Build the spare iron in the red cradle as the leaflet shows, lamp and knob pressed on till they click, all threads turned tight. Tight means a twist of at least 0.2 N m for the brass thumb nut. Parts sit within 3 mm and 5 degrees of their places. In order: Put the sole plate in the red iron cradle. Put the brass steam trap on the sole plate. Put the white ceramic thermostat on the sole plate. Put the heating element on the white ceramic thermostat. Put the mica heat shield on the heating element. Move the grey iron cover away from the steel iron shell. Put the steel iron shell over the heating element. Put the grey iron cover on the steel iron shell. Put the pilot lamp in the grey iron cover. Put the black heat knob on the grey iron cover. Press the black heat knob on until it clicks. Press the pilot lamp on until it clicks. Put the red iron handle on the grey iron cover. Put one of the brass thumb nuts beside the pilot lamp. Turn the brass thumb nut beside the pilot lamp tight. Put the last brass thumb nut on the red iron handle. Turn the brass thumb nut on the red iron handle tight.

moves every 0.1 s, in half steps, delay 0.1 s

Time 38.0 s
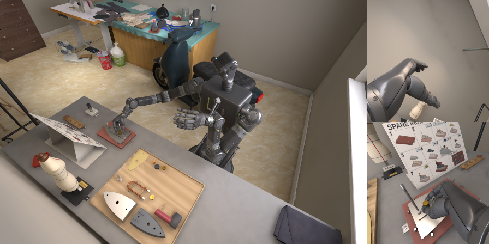C548 R392757456511571430401500485004t516533624i516561625m507545562r490543556l478542551e472744540 L498646395403484517507549587096t515512623i521394624m504394625r487393622l472396602e556745405

R501498502495500497500
hold
hold
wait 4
R502498499
R502504501
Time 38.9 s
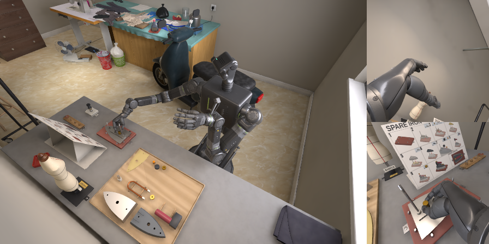C548 R392757456512569428401501485004t516533624i516561625m507545562r490543556l478542551e472744540 L498646395403484517507549587096t515512623i521394624m504394625r487393622l472396602e556745405

R502508501
R502510501
R502510499
R502510499
R502508499
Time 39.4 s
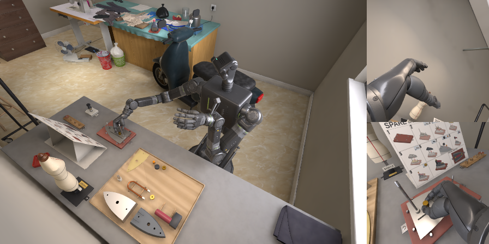C548 R392760456512569428401501485004t516533624i516561625m507545562r490543556l478542551e473745540 L498646395403484517507549587096t515512623i521394624m504394625r487393622l472396602e556745405

hold
R502496499
hold
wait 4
Rt501516495
R504498499t501508498i501492498
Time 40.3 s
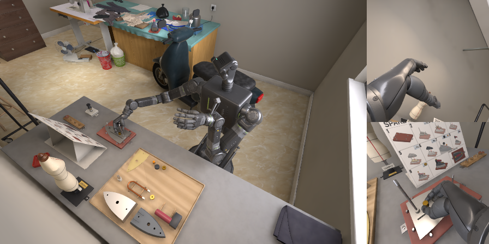C548 R392760456512569428401501485004t517533624i516561625m507545562r490543556l478542551e473745539 L498646395403484517507549587096t515512623i521394624m504394625r487393622l472396602e556745405

Rt500499500i500501500
hold
Rt500499500i500502500
Rt500498500i500502500
Rt500497500i500503500
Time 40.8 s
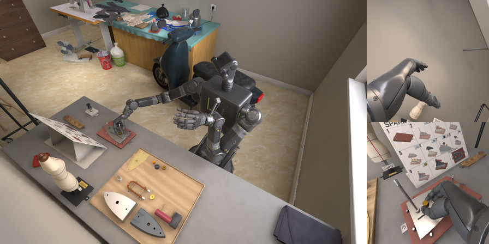C548 R392760456512569428401501485007t516531624i516563625m507545562r490543556l478542551e473745539 L498646395403484517507549587096t515512623i521394624m504394625r487393622l472396602e556745405

Rt500495500i500504500
Ri500505500
hold
Rt500498500i499503500
Rt500499499
hold
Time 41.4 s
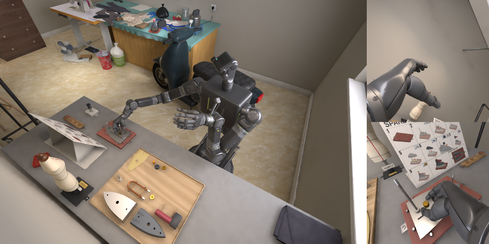C548 R392760456512569428401501485015t517526624i516567625m507545562r490543556l478542551e473745539 L498646395403484517507549587096t515512623i521394624m504394625r487393622l472396602e556745405

Rt500501500
R502496501
R502482501
R502462499t500501500i500500501
R502436499499500502500t499500500i500499500m500499503r500498502l500499502
R502416499m500498507r500499504l501498503
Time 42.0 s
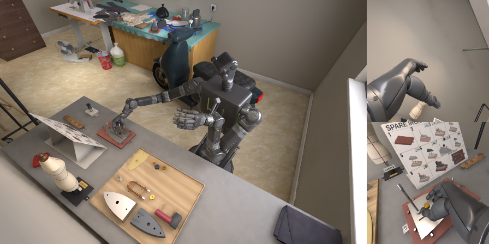C548 R392756456512569428401501485015t517527624i516568626m507545562r490543556l478542551e472744540 L497646395403484517507549587096t515512623i521394624m504394625r487393622l472396602e556745405

R502402499m500499508r500498507l501498506
R502400499t499499500m500499507
R502402499m500500505r500500504l500500503
R502406501r500500502l500500502
R504418501m500500502r500500502l500500502
